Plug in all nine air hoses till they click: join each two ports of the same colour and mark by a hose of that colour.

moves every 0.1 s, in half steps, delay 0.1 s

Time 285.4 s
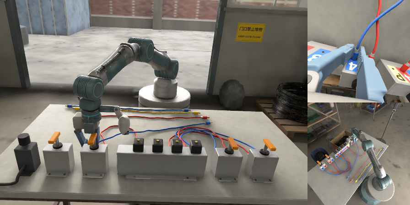C523 R450632431501600501600499501013e487550516

R503498503500500500500
R503498501500500500510
R503498501499500498503
R503496501
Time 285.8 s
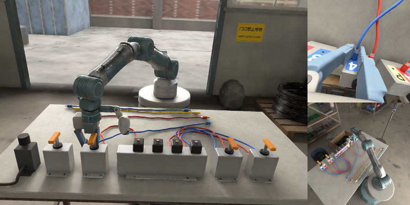C523 R450632431501600501600499501014e487549516

R503480505500494500500
R507460515500488500500
R529442529499476498500
R555444543500466496506
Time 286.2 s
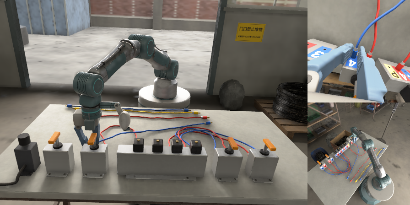C523 R452626433502600501600498509016e488543519

R581464557501460493500
R597486563503458492500
R605500566504458494500
R607500565502458495500
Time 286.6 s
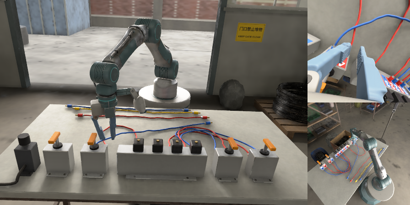C523 R470622445505600503593494537022e497526528

R606500568504458494500
R606498568504458494500
R605500566504458494500
R605498566504460494500
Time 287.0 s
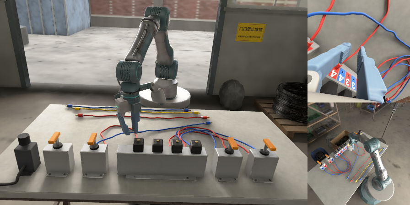C523 R491622458507600506578490562022e507515537

R603500567506460495500
R605500566506458495500
R605500566506458495500
R605498566506458495500
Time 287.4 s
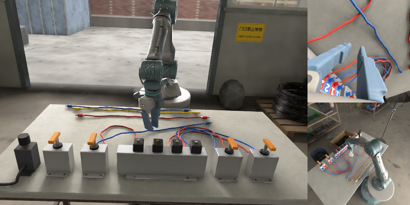C523 R511623472507599512556486581022e516509545

R603500567506460495500
R603500567506460495500
R603500567507458497500
R603500565507458497500
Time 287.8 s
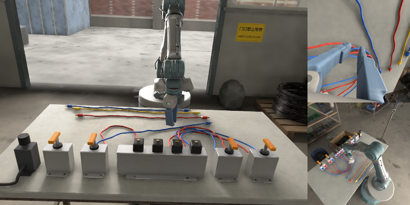C523 R532623485505598518531482593022e525504551

R603500565507458497500
R603502565507460497500
R601506566506458499500
R601514566506458499500
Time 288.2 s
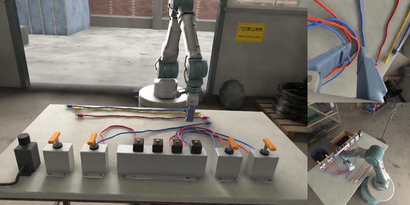C523 R552624498500597523502477597022e534502556

R598524565508460498500
R592530561508462498500
R571528549506470499500
R548520533504478498500
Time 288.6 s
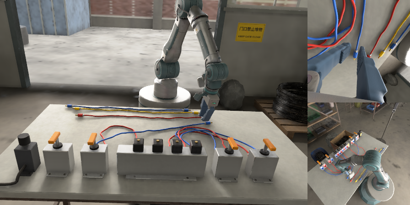C523 R570630511493596526477473593022e544504557

R523510516
R507502506
hold
hold
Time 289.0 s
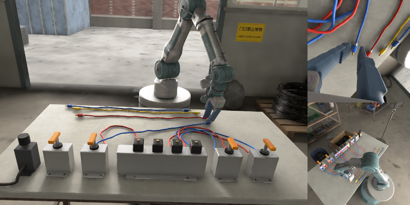C523 R573631513492596527472472592022e546504557

R498498501500500500500
R498500501
R497510503
R496522506
R493534510
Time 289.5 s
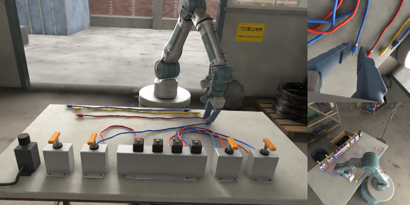C523 R573633513492596527472472592022e546505556

R493536510500498500500
R493532510
R495524509
R496514506
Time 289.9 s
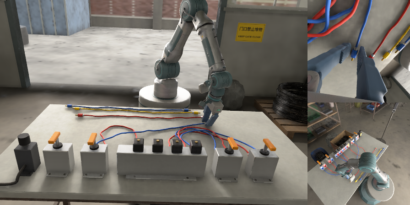C523 R572640514492596527472472592022e548507553

hold
R498504505500500500496
hold
hold
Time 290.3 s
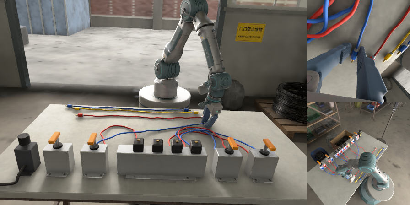C523 R572641514492596525471473592017e548507553

hold
R497500503503500501491
R497500503503500501491
R497500503500500500493
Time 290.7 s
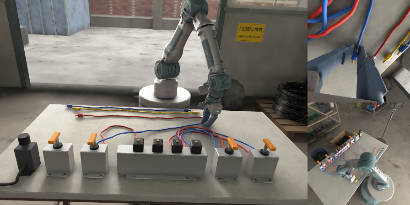C523 R572641514492596526472472592013e548507553

R497500503500500500493
R497500503500500500494
hold
hold
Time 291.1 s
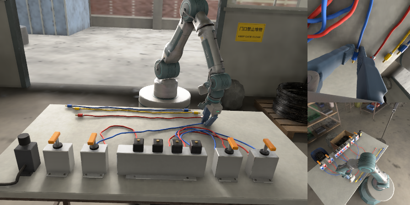C523 R572641514492596527472472592013e548507553

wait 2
R499484503500506500500
R498464501497514499500
R491438495496524500500
R482424489495532498500
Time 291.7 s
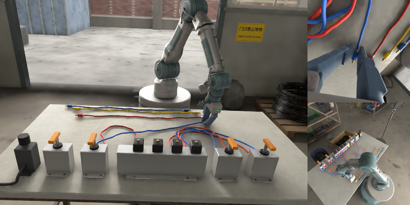C523 R572637514494596526477473594013e545504557

R468436473495538498500
R455460459496540500500
R443482449494540501500
R439492444494540501500
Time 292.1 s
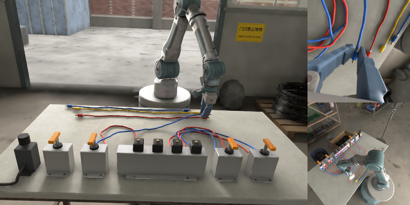C523 R565626508501597524502476597013e538501560

R435494444492538502500
R435496444493538503500
R437494443493540503500
R437496443495540503500
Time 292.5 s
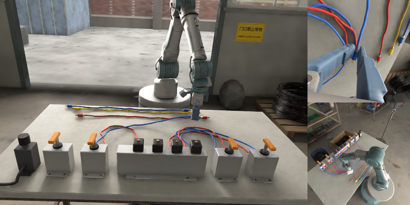C523 R552625496506598518529481594013e532502556

R436496442495540503500
R435496444494540505500
R435494444494540505500
R435494444494538505500
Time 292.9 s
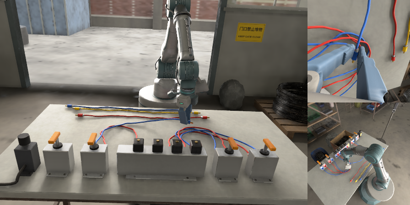C523 R540625484509599513555485582013e527504552

R435496444494538505500
R437496443494540505500
R437494443495540504500
R435494444496540506500
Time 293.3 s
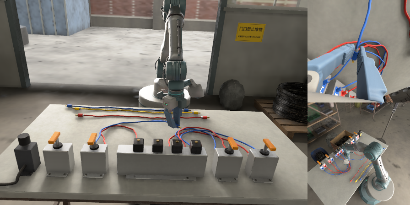C523 R527624473509599507576489564013e522507546

R435494444496538506500
R435496444494538507500
R435496444496540506500
R436496446497540508500
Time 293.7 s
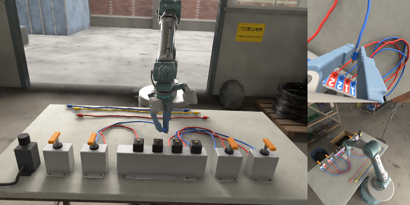C523 R514624461506600503591493542013e517512540

R437496443497540508500
R441502443497538508500
R454516448498534505500
R469530452498528505500
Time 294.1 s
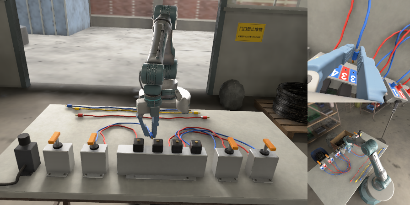C523 R501624449502600501599497515013e512519532

R485536463497522503500
R495534474497514503500
R500520487498508501500
hold
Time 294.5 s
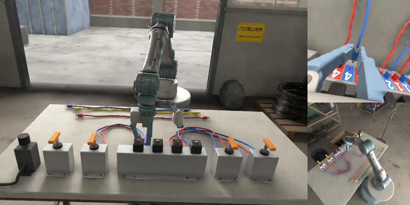C523 R498632442500600500600500502013e511525526

hold
hold
hold
R498496492
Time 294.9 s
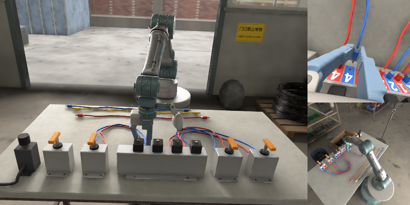C523 R498632442501600500600499501013e511525526

R498494481
R498496472
R499496474
R500496476
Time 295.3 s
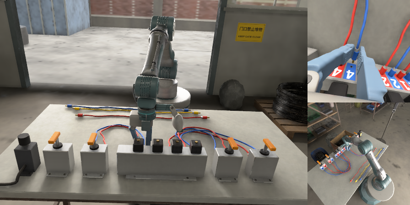C523 R498632437501600500600499501013e511528523

R500496480498500501500
R501498482
R501498484
hold
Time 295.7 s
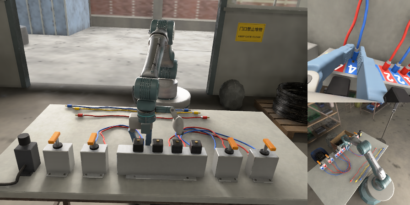C523 R498632434500600500600500501013e511531521

R501498488
hold
hold
R500498487
R502498479496500502500
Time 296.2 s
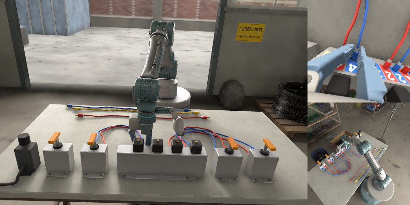C523 R498632433500600500600500500013e511532520

R501498473
R502498471494498501500
R502500471
hold
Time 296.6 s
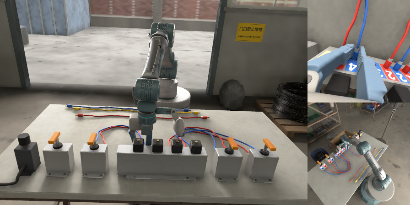C523 R498632431500600500600500500013e511534519

R502498479
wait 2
R502498490497500499500
R502498499500500500500
R503498501
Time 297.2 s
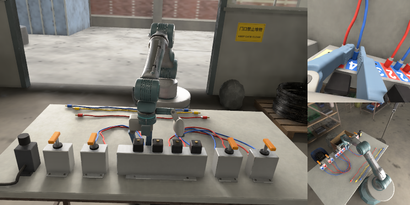C523 R498632431500600501600500500013e511534519

R503498501500500500510
R503498501500500500503
R503496501
R504482505499504498500
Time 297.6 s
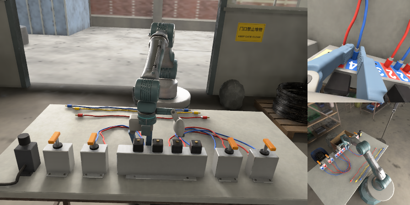C523 R499631431500600501600500500019e512533519

R497464512499510498500
R494446534498522496500
R488442556497532495506
R478458576498538492500
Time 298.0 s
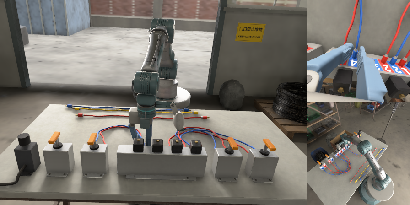C523 R497623437502600500599498487016e511525526

R472480588498540492500
R469496591499540494500
R469498591499540494500
R469498591497540493500
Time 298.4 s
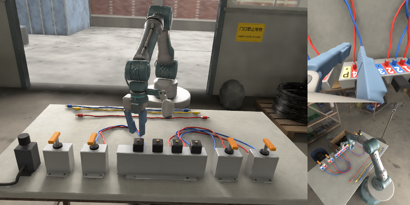C523 R491621454507600497591492460022e508514539

R469496591497540493500
R467496592497540495500
R469496591497540495500
R469498591496540495500
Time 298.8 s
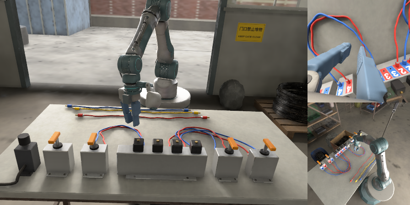C523 R484621472511599492576486436022e506505553

R468496589496540495500
R468496589496540495500
R467496590494540496500
R467496592495540498500
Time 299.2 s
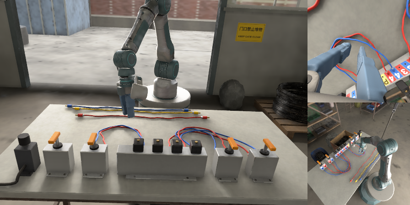C523 R477621490511598484554481418022e506499567

R467496592495540498500
R468496589495540498500
R468496589495540498500
R468496589495540498500
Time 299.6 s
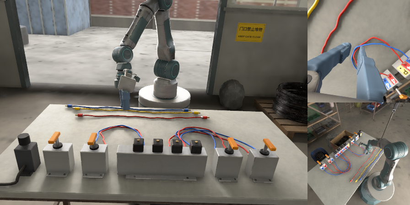C523 R470620508508597477529476407022e508495580

R469498585496538500500
R476498568496530502500
R484498547498520501500
R491498524
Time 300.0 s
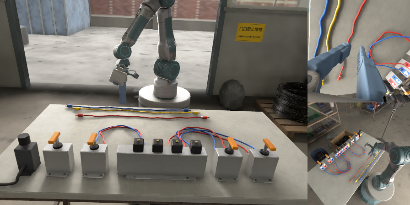C523 R465620521503596472508472404022e512493589

hold
R501498502501500502500
hold
hold
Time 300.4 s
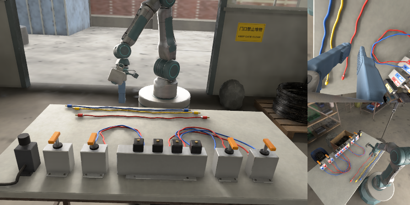C523 R464620522502596472507472404022e512493589

B500497500
B500486500
B501472500
B501457500
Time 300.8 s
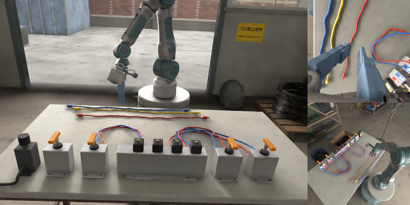C523 R460620522501596473507472404022e507493589

B501446499
B501437499
B502434499
B502436500
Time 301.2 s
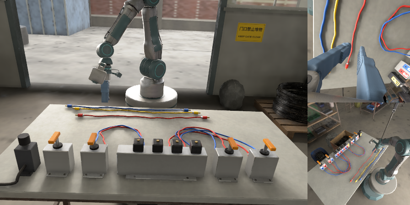C523 R436620521502596473507472404022e484493588

B501442500
B501451500
B501463499
B500478499
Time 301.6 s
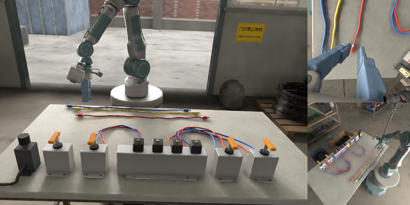C523 R415620521502596473507472404022e464493588

hold
hold
hold
hold
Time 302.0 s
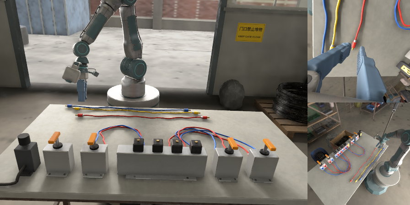C523 R414620521502596473507472404022e462493588

hold
hold
hold
R503506501
R503518501
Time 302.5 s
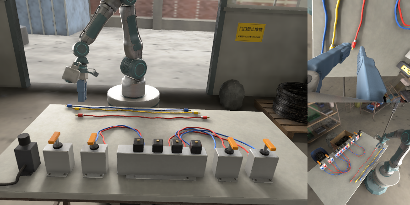C523 R413620521502596473507472404022e461493587

R504538500
R504548498
R504544498
R503530501
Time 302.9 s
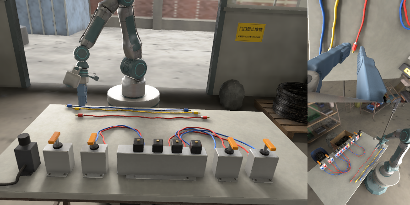C523 R414628520502596473507473404022e456495582

R503512503
hold
hold
hold
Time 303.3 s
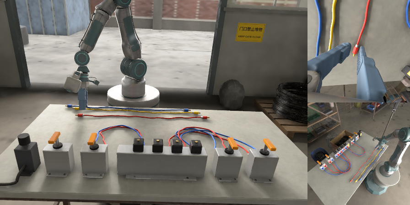C523 R414631521502596473507472404022e455495581

hold
R502510495
R502524490500502500500
R500536487500504500500
R500536487
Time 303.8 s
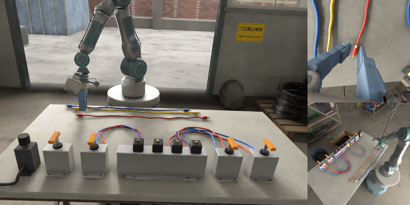C523 R414635519502596473506473404022e451497577

R500532491
R501524493
R501514497
hold
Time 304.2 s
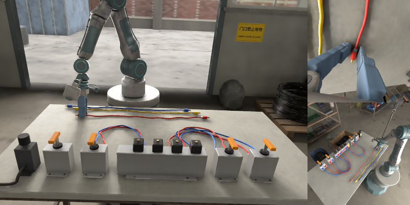C523 R414640517501596473505473404022e448498572

R502506499498500501496
hold
hold
hold
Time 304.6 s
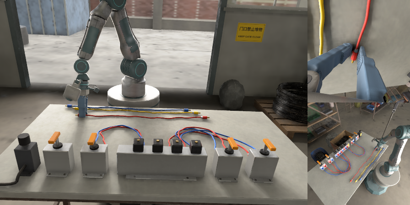C523 R414641518501596473505473404017e448499572

R503502497498502501491
R503502497498502501491
R503502497500500500493
R503502497500500500493
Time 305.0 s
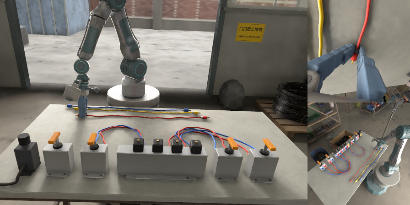C523 R414641517501596473505473404013e448499572

R503502497498500501494
hold
hold
hold
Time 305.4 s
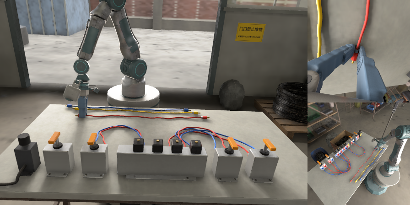C523 R414641517501596472505472404013e448499572

hold
hold
R502484499500496500500
R502464499502490499500
R503436492503478501500
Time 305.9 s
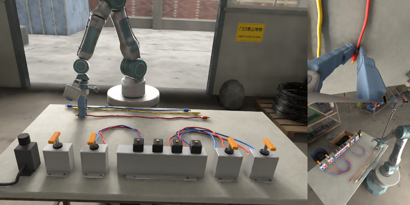C523 R414638516502596473508473404013e449498574

R505422482504470500500
R507436462505464502500
R506462447507462501500
R507484435505460502500
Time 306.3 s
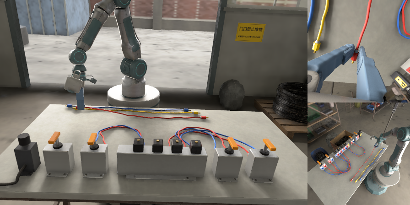C523 R415626510507597478530477408013e453496576

R508490430504460500500
R508492430503460501500
R507494429503462503500
R507494429503462503500
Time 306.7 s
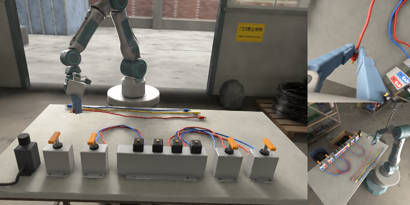C523 R416625495511598484555481419013e450500566

R507494429503462503500
R507494429502460504500
R507494429502460504500
R507494429503462505500
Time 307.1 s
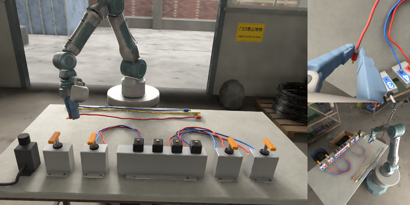C523 R417625481512599490576484436013e447505555

R507494429503462505500
R507494429503462505500
R505494429502460504500
R505494429502460504500
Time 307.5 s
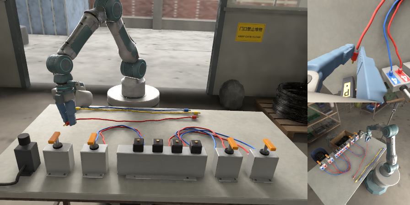C523 R418624466511599496590488459013e446512544

R505494429501462506500
R507496429501462506500
R507500429499462507500
R505516434500466504500
